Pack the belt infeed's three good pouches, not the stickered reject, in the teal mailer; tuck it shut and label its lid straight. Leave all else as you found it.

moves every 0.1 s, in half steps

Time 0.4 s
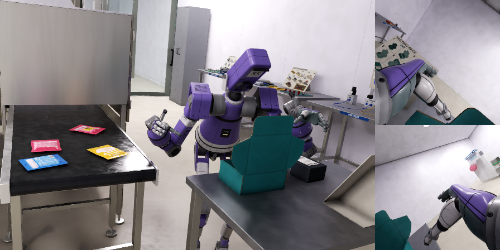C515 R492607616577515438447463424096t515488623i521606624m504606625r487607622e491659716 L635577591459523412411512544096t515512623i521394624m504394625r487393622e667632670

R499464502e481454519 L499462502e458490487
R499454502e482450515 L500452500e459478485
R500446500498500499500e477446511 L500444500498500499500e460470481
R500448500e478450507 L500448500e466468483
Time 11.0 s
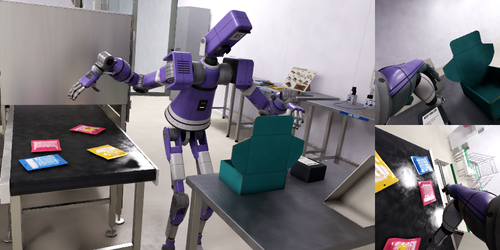C515 R372592689474590535443516419096t515464606i521630607m504631609r487631604e439577742 L634594637487587452474544586039t515480624i524426625m506426625r490460566e632599747

R439560444495524509500e466534446
R439562444495524509500e470540441
R441562445495522509500e472532441
R442562448495522509500e474526442
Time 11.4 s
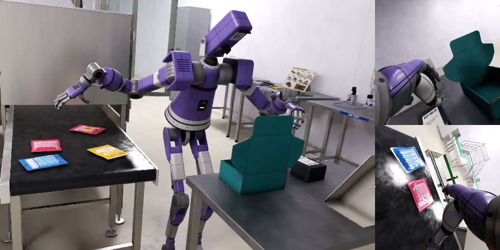C515 R361604679476590536431511429096t515464606i521630607m504631609r487631604e432584730 L633594637487587452474544586039t515480624i524426625m506426625r490460566e632599747

R444564448495522507500
R444566448495522507500
R444568448495522509500
R445570451495520509500
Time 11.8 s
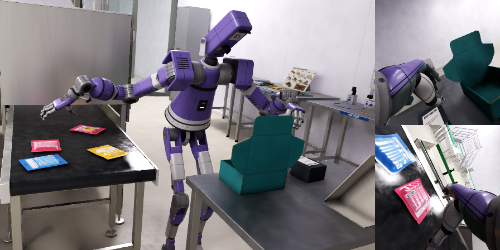C515 R347620666479590538418504443096t515464606i521630607m504631609r487631604e427588716 L634594637487587452474544586039t515480624i524426625m506426625r490460566e632599747

R448568454495520507500
R450566455495520507500
R460554462495516507500
R473536475496510505500
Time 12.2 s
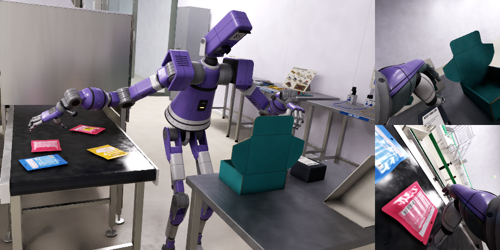C515 R337633657480590538411500455096t515464606i521630607m504631609r487631604e423591700 L633594637487587452474544586039t515480624i524426625m506426625r490460566e632599747

R484522486
R491514490499502502500
R497508497499502502500
R498502499
